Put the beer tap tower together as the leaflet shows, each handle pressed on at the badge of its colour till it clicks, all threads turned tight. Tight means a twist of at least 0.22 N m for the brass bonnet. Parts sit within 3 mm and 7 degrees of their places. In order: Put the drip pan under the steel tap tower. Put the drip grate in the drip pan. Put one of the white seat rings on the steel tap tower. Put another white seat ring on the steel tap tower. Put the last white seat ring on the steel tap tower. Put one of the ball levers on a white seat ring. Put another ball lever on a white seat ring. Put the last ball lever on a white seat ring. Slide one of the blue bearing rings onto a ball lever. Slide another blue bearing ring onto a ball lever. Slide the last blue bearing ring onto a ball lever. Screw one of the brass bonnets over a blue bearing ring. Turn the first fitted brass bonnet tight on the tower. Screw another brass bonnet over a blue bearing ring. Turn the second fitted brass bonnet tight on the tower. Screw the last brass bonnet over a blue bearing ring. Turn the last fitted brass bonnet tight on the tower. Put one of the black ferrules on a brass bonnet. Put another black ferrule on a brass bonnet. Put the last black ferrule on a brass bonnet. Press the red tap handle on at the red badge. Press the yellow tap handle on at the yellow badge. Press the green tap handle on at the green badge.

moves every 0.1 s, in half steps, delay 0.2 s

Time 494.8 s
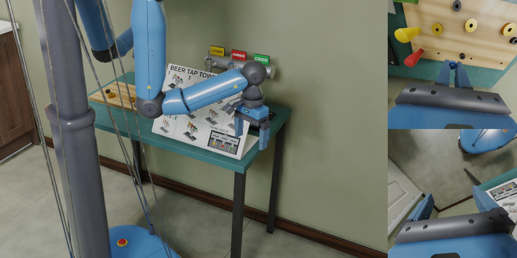C530 R543689547502600500435501576094e465655548 L445709736507599512414500550017e412652655

L575424467508502494500
L572426469506502495500
L575424467506500495500
L582420462507500496500
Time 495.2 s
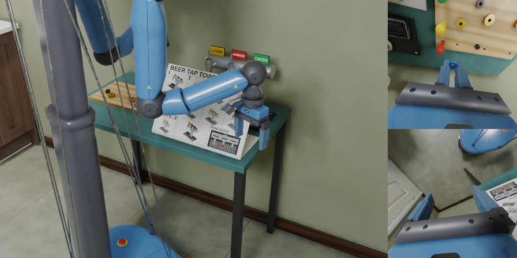C530 R543689547502600500435501576094e465655548 L460694729511597519414500551017e414653650

L588426457
L595434453496500502500
L599446448490500503500
L600458446486498503500
